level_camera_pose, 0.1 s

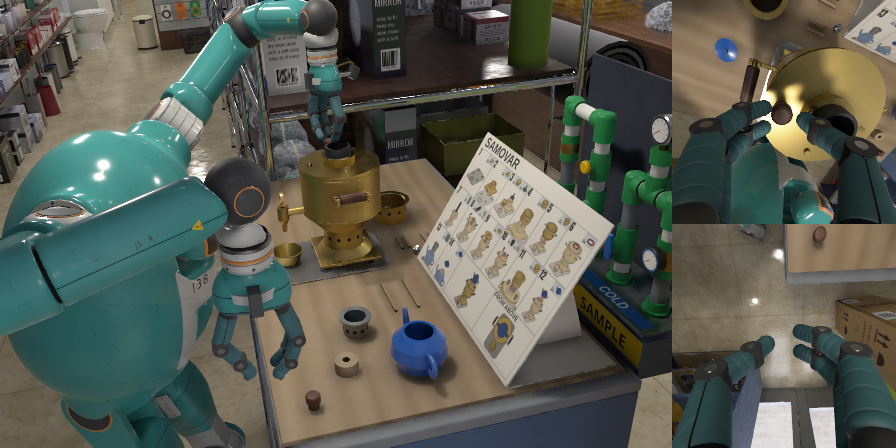R -123 514 625, 0 100 0, 97 0 23, 18, tips 0 -18 146, 12 17 147, -12 17 147. L -43 458 1284, 2 100 -7, 50 -7 -86, 25, tips 0 21 145, 12 -20 146, -12 -20 147. Base. Camera 727, -3 46 89, 100 7 0
R469629406500600500597500523018t500500500i500500500m500500500 L489614571502600493550493414025t500500500i500500500m500500500 B500500500

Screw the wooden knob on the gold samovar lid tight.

L489614571505600495584493446024
